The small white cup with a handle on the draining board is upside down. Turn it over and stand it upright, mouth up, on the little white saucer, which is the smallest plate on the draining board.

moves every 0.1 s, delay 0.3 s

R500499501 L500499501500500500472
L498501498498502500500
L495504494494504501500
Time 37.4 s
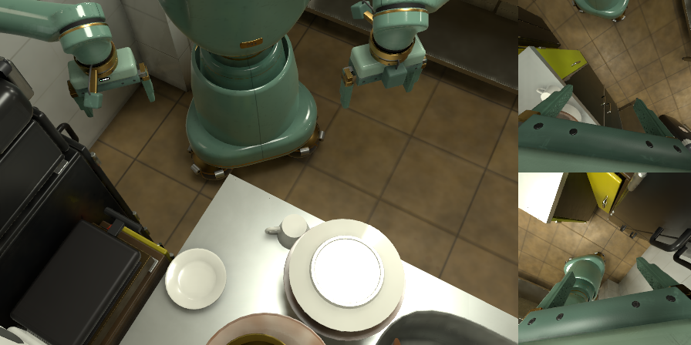C565 R422711384500600500404500473110e357668415 L542702379500600500597500525110e588663432

R500500500 L491508488489508502500
L488511483485511503500
L484514479481513504500
L481515476478514505500
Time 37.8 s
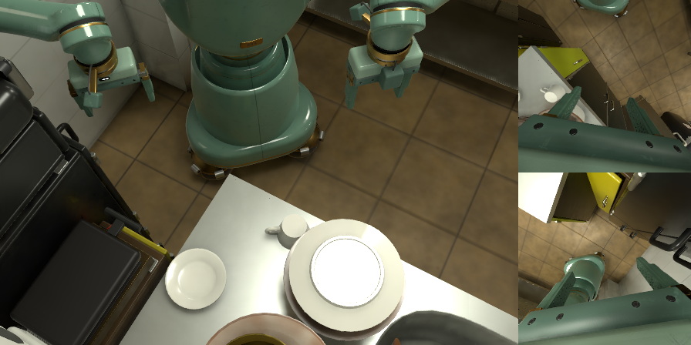C565 R422711384500600500404500473110e357668415 L540703377499600494598502521082e588664432

L480516475476514506500
L479516475474513506500
L479516475474513506500
L478515476473512506500
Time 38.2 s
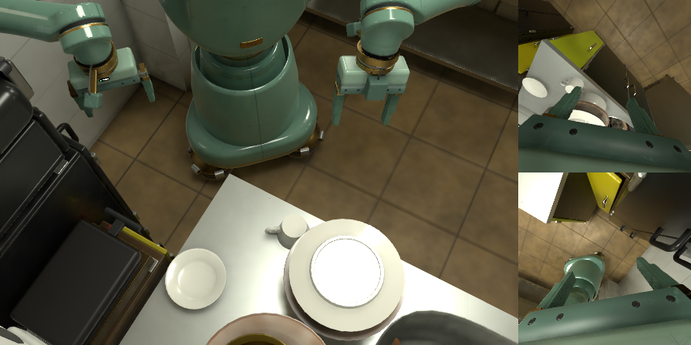C565 R422711384500600500404500473110e357668415 L532710366488593465599512498082e592681430

L479515477473512505500
L479514479473511505500
L479513481472510505500
L478512483472510505500
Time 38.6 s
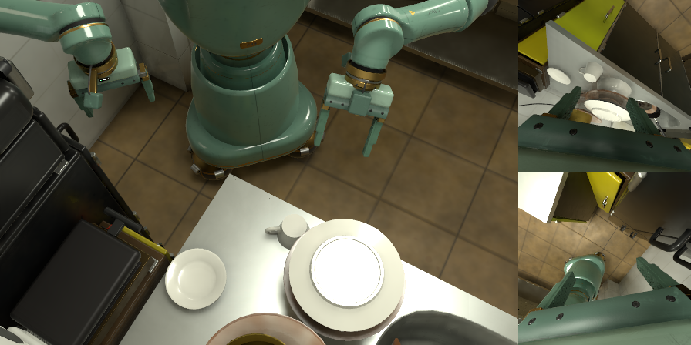C565 R422711384500600500404500473110e357668415 L524716356472573437596515475082e594700432

L480511486474509503500
L483510489477507503500
L486508492481506502500
L489505495486504502500
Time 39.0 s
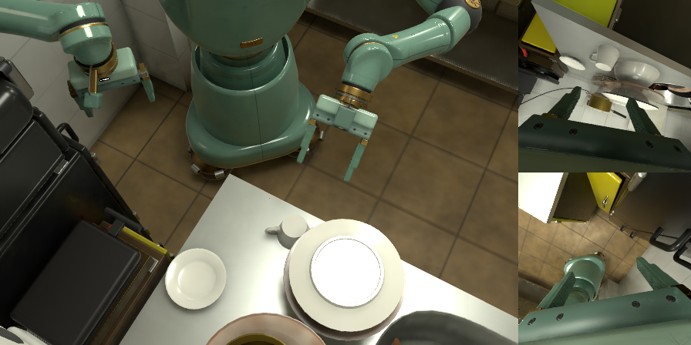C565 R422711384500600500404500473110e357668415 L516721349460547422591509459082e592714435

L494503497491502501500
L497501499
hold
hold
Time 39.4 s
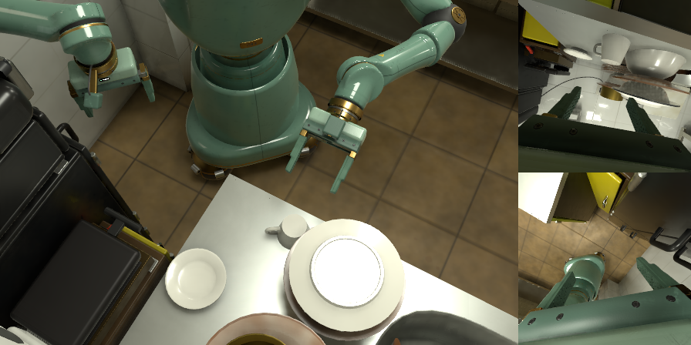C565 R422711384500600500404500473110e357668415 L511724346453526416587501451082e589726439

hold
R500503500e500506498 L500503500e497510501
R500511500e500518494 L500512500e494525501
R500520499501500500500e500531490 L500522499501500500500e493538500
R500525499e499537489 L500526499e493543499
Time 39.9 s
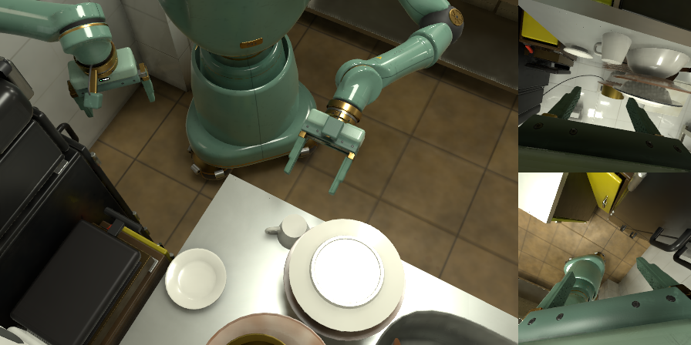C565 R422711384500600500404500473110e357668415 L510724346453525415587500451082e588728440

R500525499e499537490 L500525500e493543499
R500520501e499534491 L500520501e493539498
R499514502499500500500e500529492 L499512502499500500500e494533497
R499505502e500517495 L499503502e494520498
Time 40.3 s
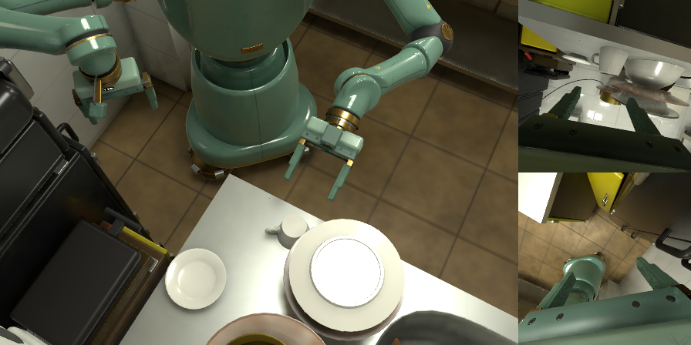C565 R422719383500600501404500473110e357679412 L511732345452525416587500451082e585741440

R499500502 Le496508500
hold
hold
hold
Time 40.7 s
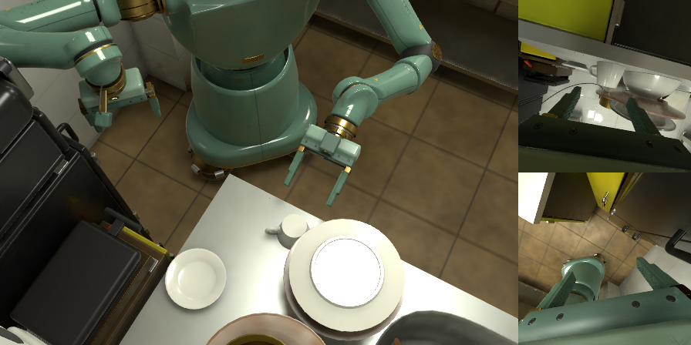C565 R422725383500600500404500473110e357691409 L511738346452525416587500451082e583755439

L498506495496500502500
L495511491492499504500
L493515485489498506500
L491515481488498506500
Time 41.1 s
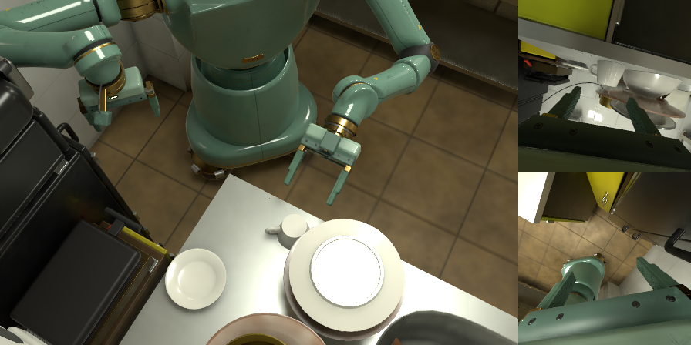C565 R422725384500600500404500473110e357691409 L511738346452525416587500451082e582755439

L489514479488498506500
L489512478489498506500
L490510480491498505500
L492507484494499503500
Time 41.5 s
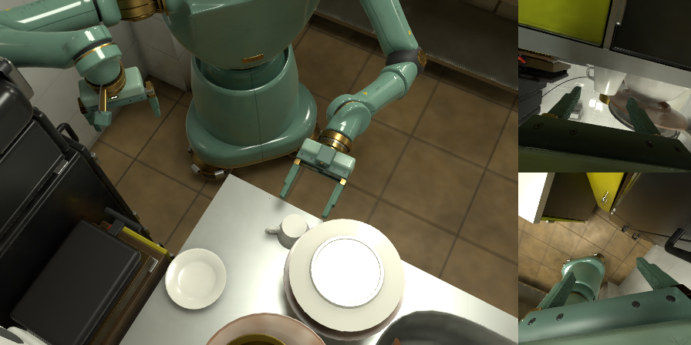C565 R422725384500600500404500473110e357691409 L507743339453507412588500453082e572764442

L494504488
L495502491
hold
hold
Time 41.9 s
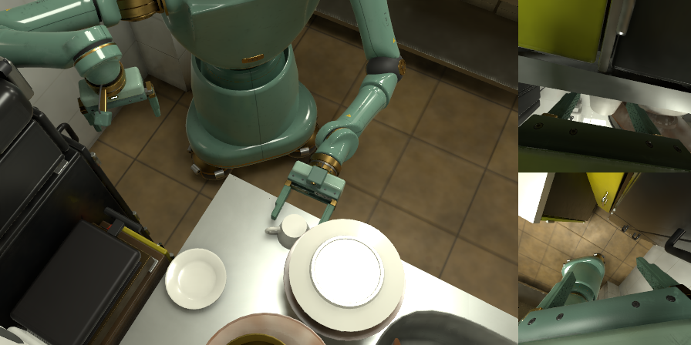C565 R422725384500600500404500473110e357691409 L504747331454495411589500454082e564767441

hold
hold
hold
L500499500500500500460
L500499500500500500460
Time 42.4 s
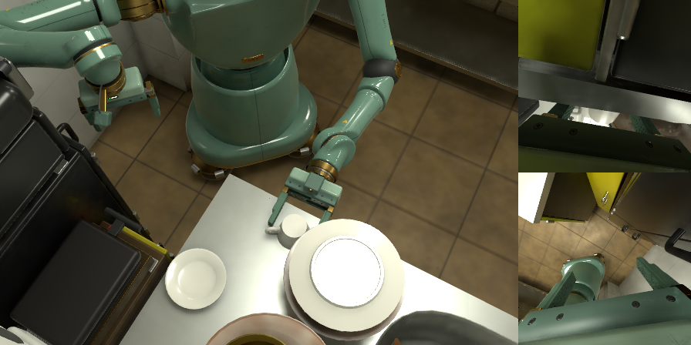C565 R422725384500600500404500473110e357691409 L502748329454495411589500454082e563767439

L500499500500500500460
L500500501500500500490
L498498503500500500490
L494494507499499498490
R500499501 L489489511497499494500
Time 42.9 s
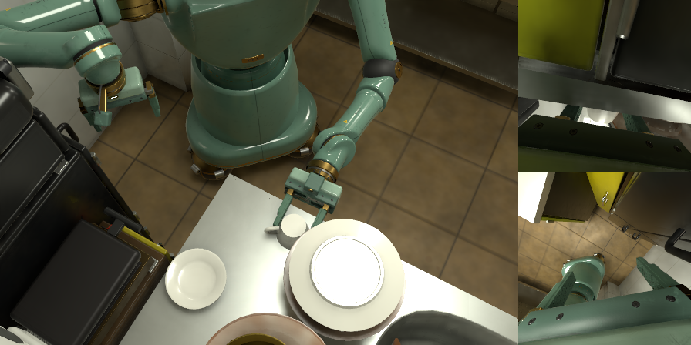C565 R422725384500600500404500473110e357691409 L503748329454495411589500454060e563766439

L486485512494500487500
L485484511492500481500
L485483509490500476500
L485483506489501474500
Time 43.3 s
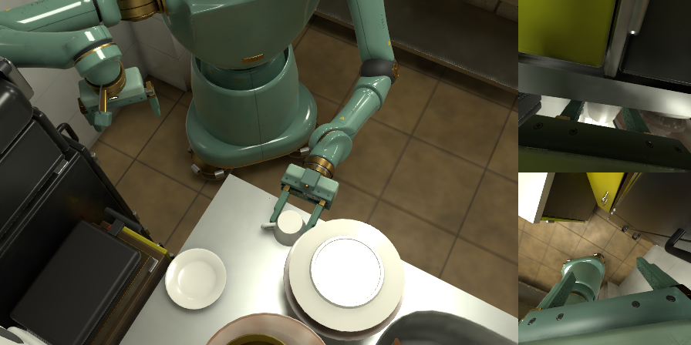C565 R422725384500600500404500473110e357691409 L500745332455495411589493455059e561768440

L486483504488501474500
L486484502488501473500
L486483500489501473500
L486483497489501473500
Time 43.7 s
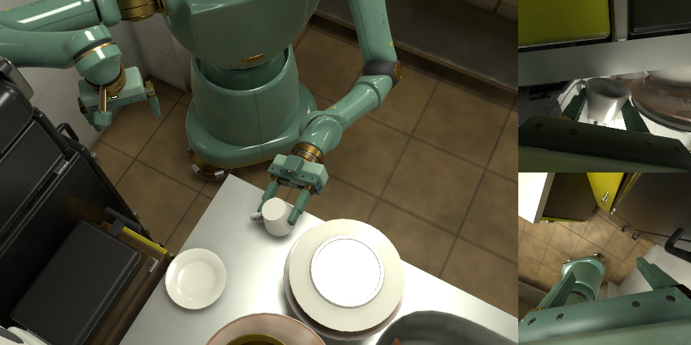C565 R422725384500600500404500473110e357691409 L494739335454498411582462458058e563765437

L486485496488502474500
L486487494488502474500
L487487493488502473500
L486488491488502473500
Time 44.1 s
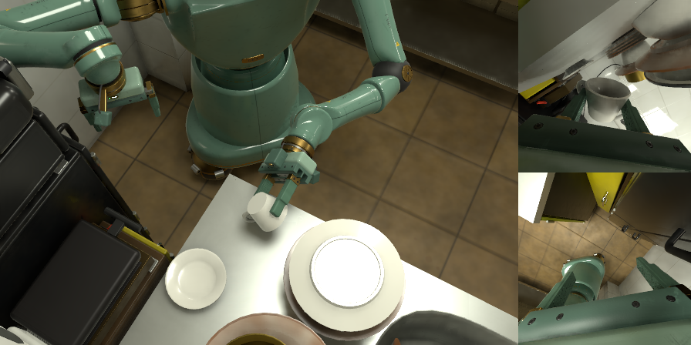C565 R422725384500600500404500473110e357691409 L487732334453501412556423469058e566753426

L486489490488502474500
L486491489488503474500e498465479
L486493488488503473500e496463480
L486494487488503473500
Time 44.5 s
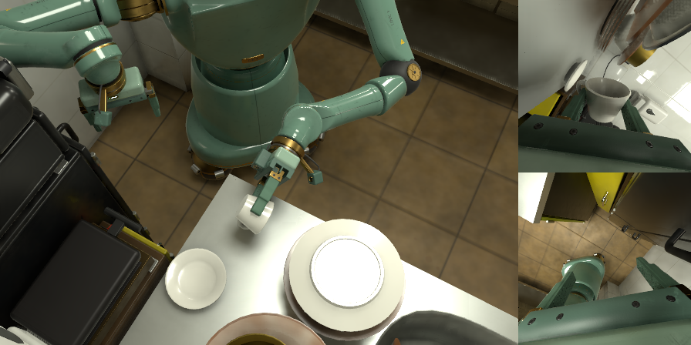C565 R422725384500600500404500473110e357691409 L482728332452504413526405481058e567744419

L485495486488503474500
L486497486488503474500
L485499485488504474500
L485500485488504474500
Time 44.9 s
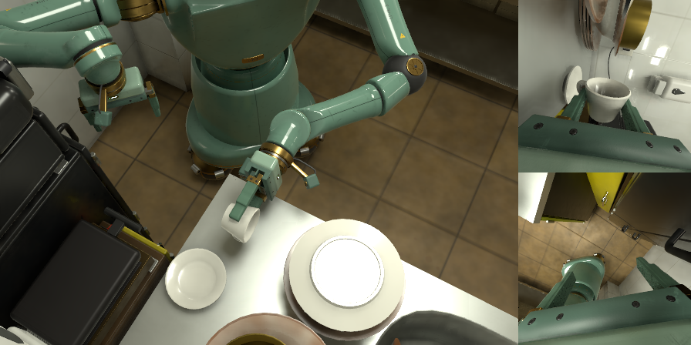C565 R422725384500600500404500473110e357691409 L475726325450508413483402501058e563727409

L485502485487504474500
L485504486487504474500
L485505485487504474500
L486507486488505474500
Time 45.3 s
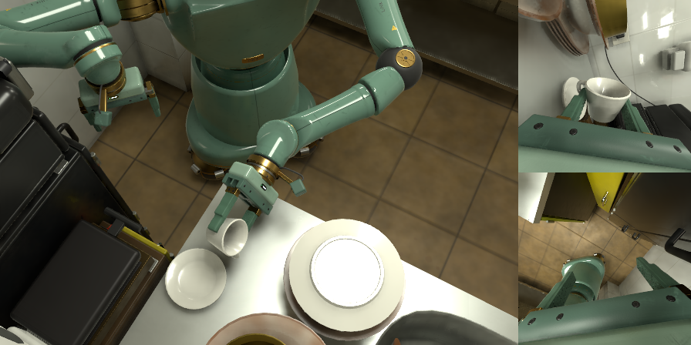C565 R422725384500600500404500473110e357691409 L469726319449510414452414518058e558717405

L486509487488505474500
L486510488487505475500
L486511489487505475500
L488512490488505476500
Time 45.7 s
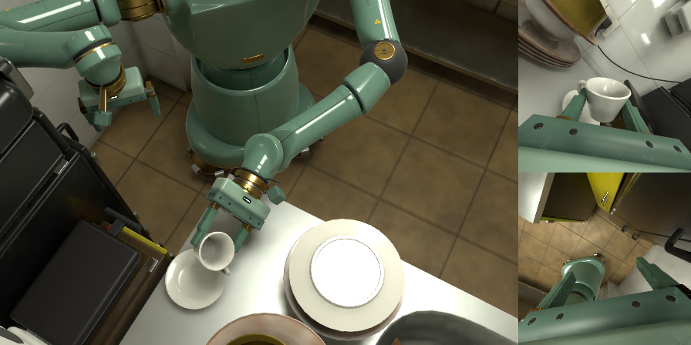C565 R422725384500600500404500473110e357691409 L463729313449514415426443536058e548709402

L489512492490505479500
L490513493492504484500
L491515495494502489500
L493512497497501494500
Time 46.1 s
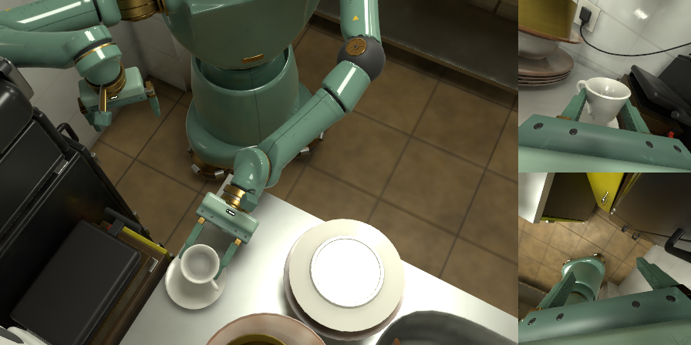C565 R422725384500600500404500473110e357691409 L458734308448517416415480549058e537706402

hold
hold
L501499501
hold
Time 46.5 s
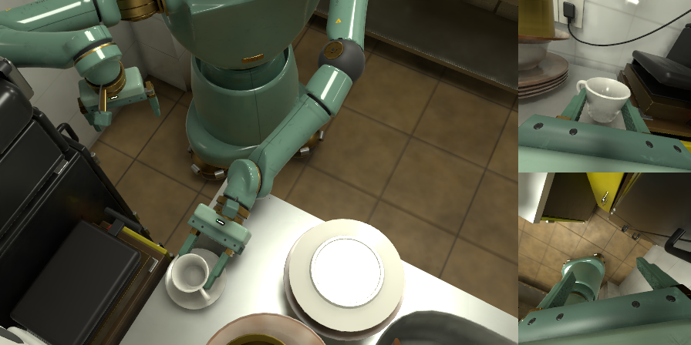C565 R422725384500600500404500473110e357691409 L454740305448518417415500553058e528709403

L500501501
L500502501
L500504501
L500504501
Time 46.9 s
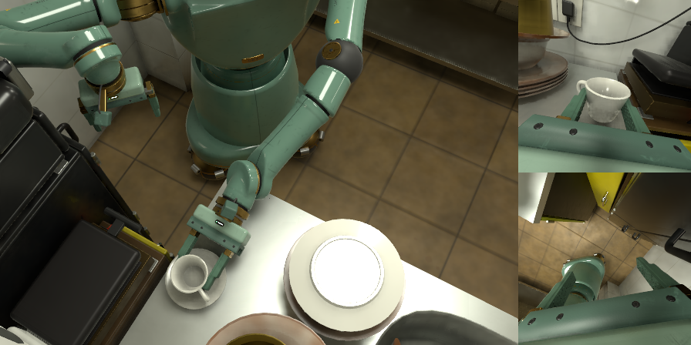C565 R422725384500600500404500473110e357691409 L454740305448519417415500553058e528709403

L500504501
L500504501
L500504501
L500504501
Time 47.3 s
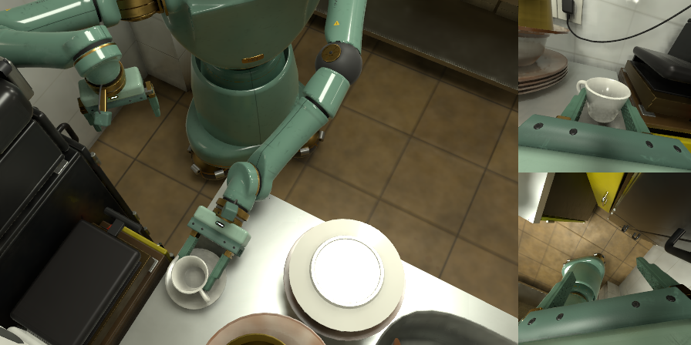C565 R422725384500600500404500473110e357691409 L454742305448519417415500553058e528711403

L500505501
L500505501
L500504501
L500504501
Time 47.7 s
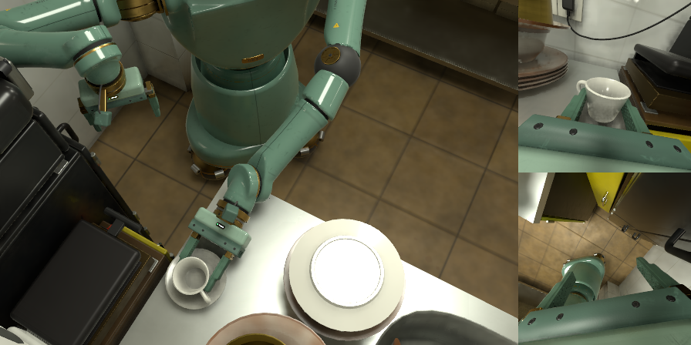C565 R422725384500600500404500473110e357691409 L454744305448519417415500553058e527713403

L500504501
L500504500
L500499501
hold
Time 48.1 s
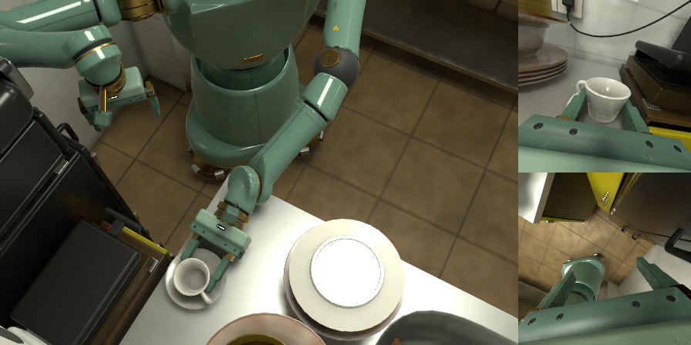C565 R422725384500600500404500473110e357691409 L454747305448518417415500553058e527715404

L500499500
hold
hold
hold
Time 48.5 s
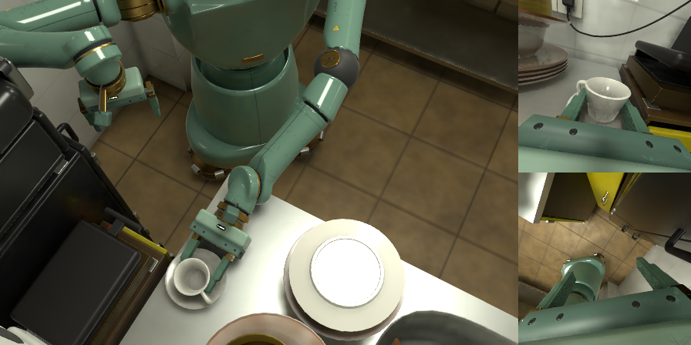C565 R422725384500600500404500473110e357691409 L454747305448518417415500553058e527715404

L501501502
L502502503
hold
L501502501
L500502501
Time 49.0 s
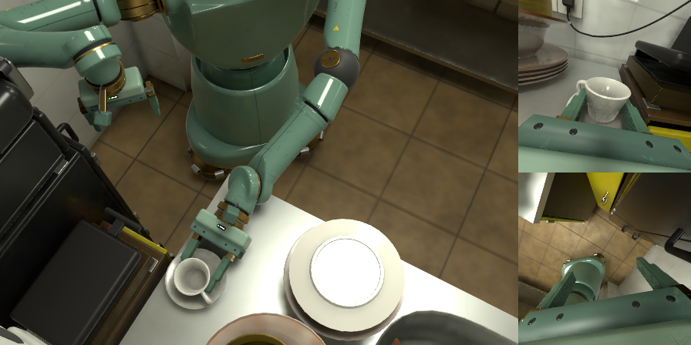C565 R422725384500600500404500473110e357691409 L454747305448518417415500553058e527715404

hold
L500499500500500500500
L500499500
hold
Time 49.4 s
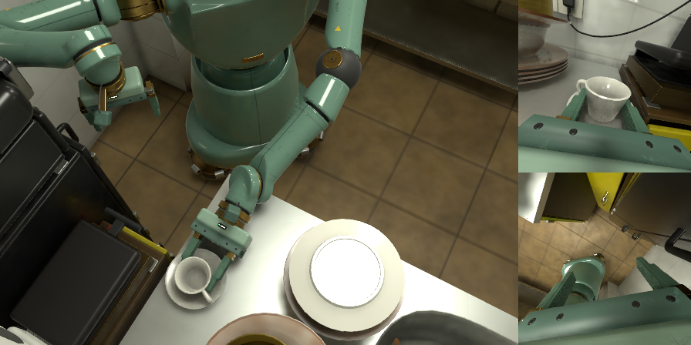C565 R422725384500600500404500473110e357691409 L454747306448518417415500553058e528716404

hold
L500499501500500500526
hold
hold
hold
